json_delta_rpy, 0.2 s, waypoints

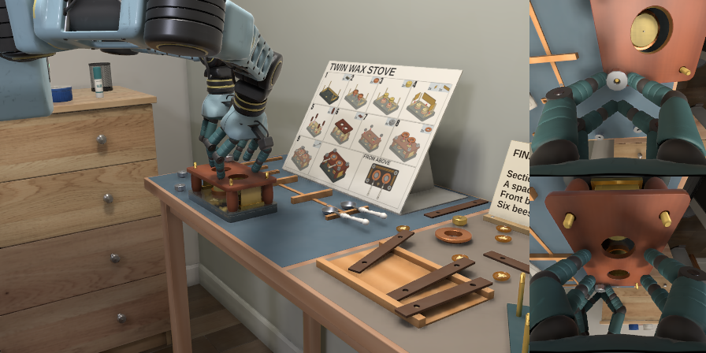R 426 -169 911, 0 47 -88, -100 0 0, 60, tips 18 -38 131, 19 38 131, -19 37 131, -19 -38 131. L 464 -49 903, 0 0 -100, -99 11 0, 18, tips 19 16 130, 19 -18 131, -19 -6 126, -19 6 127. Base. Camera -62 -1103 1179, 49 83 -27, 85 -52 -3

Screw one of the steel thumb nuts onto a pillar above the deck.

{"right": {"position": {"x": 0.1, "y": 0.5, "z": -10.6}, "rotation": {"roll": 0.6, "pitch": 0.0, "yaw": 0.1}, "grip": 0.56, "thumb": {"thumb_x": 1.0, "thumb_y": -3.5, "thumb_z": 0.5}, "index": {"index_x": 0.0, "index_y": -0.1, "index_z": 1.2}, "middle": {"middle_x": 0.0, "middle_y": 0.3, "middle_z": 0.0}, "ring": {"ring_x": 0.0, "ring_y": -0.1, "ring_z": 0.0}}, "left": {"position": {"x": 11.4, "y": -4.5, "z": -0.5}, "rotation": {"roll": 0.0, "pitch": 0.1, "yaw": -35.5}, "grip": 0.03, "thumb": {"thumb_x": -0.1, "thumb_y": -15.6, "thumb_z": -6.4}, "index": {"index_x": 0.0, "index_y": 25.5, "index_z": -11.4}, "middle": {"middle_x": 0.0, "middle_y": 10.8, "middle_z": -5.6}, "ring": {"ring_x": 0.0, "ring_y": -10.4, "ring_z": -5.2}}}
